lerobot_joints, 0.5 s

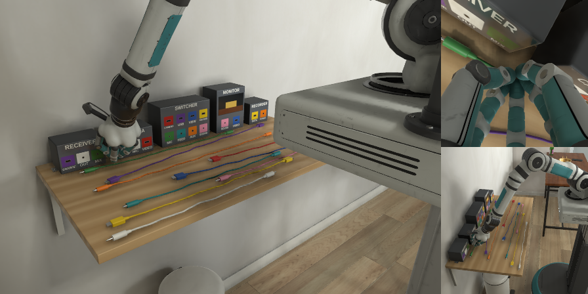R joints -28 56 93 89 -16 43, 696 266 959, 57 0 -82, -26 -95 -18, 6, tips 0 -11 145, 14 -4 149, 11 8 151, -2 8 150, -12 -1 152. Torso joints 862. Base. Camera -161 588 1336, 71 -59 -38, -63 -77 1
{"j1.pos": -28.4, "j2.pos": 56.1, "j3.pos": 92.7, "j4.pos": 88.9, "j5.pos": -15.9, "j6.pos": 43.4, "grip.pos": 4, "thumb_x.pos": 0.0, "thumb_y.pos": -11.4, "thumb_z.pos": 144.7, "index_x.pos": 13.9, "index_y.pos": -4.2, "index_z.pos": 148.5, "middle_x.pos": 10.9, "middle_y.pos": 8.0, "middle_z.pos": 150.7, "ring_x.pos": -2.0, "ring_y.pos": 7.9, "ring_z.pos": 150.0, "little_x.pos": -12.0, "little_y.pos": -0.8, "little_z.pos": 151.6, "t1.pos": 862.0, "forward.pos": 0.0, "left.pos": 0.0, "turn_left.pos": 0.0}

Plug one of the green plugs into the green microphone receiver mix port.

{"j1.pos": -26.8, "j2.pos": 60.3, "j3.pos": 87.8, "j4.pos": 89.9, "j5.pos": -15.0, "j6.pos": 41.0, "grip.pos": 0, "thumb_x.pos": 0.0, "thumb_y.pos": -14.9, "thumb_z.pos": 144.4, "index_x.pos": 9.8, "index_y.pos": 0.4, "index_z.pos": 145.8, "middle_x.pos": 6.5, "middle_y.pos": 0.8, "middle_z.pos": 145.9, "ring_x.pos": 2.8, "ring_y.pos": 0.3, "ring_z.pos": 146.4, "little_x.pos": -8.3, "little_y.pos": 3.0, "little_z.pos": 146.7, "t1.pos": 861.9, "forward.pos": 0.0, "left.pos": 0.0, "turn_left.pos": 0.0}
